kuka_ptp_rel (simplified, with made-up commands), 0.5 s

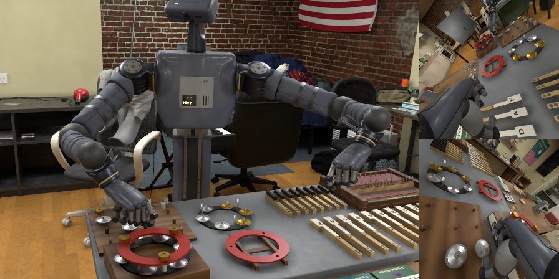R joints 50 34 -43 74 81 -72 -46, 610 -187 48, -1 2 -100, 38 92 2, 31, tips 16 15 107, 16 79 108, 6 44 74, -10 40 66, -21 40 59. L joints 55 63 -46 79 102 -75 -53, 559 385 131, 0 0 -100, -50 87 0, 31, tips 16 -15 107, 16 -79 108, 6 -44 74, -9 -40 66, -21 -39 59. Torso joints 674. Base. Camera 1655 -98 584, -96 9 -27, 9 100 3

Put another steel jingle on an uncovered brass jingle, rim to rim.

R: PTP_REL {A1 -0.99, A2 -0.59, A3 -0.11, A4 -1.56, A5 -0.23, A6 1.21, A7 -1.64}
R: GRIP(31.8)
R: SET_thumb({thumb_x -0.7, thumb_y -0.7, thumb_z 1.7})
R: SET_index({index_x -1.0, index_y 0.9, index_z 2.0})
L: GRIP(30.6)
